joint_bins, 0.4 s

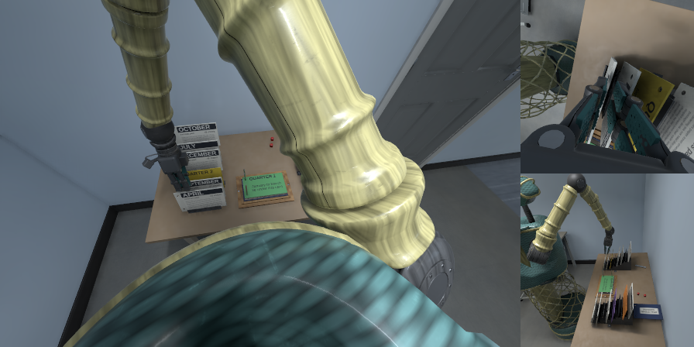R joints 139 -11 20 114 9 -35 -54, 577 33 902, -23 9 -97, 91 -34 -24, 13. Torso joints 637. Base. Head -30 54. Camera 114 -38 1476, 51 -29 -81, -50 -87 0

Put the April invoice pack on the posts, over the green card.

121 126 128 129 128 135 128 30 128 128 128 128 128 128
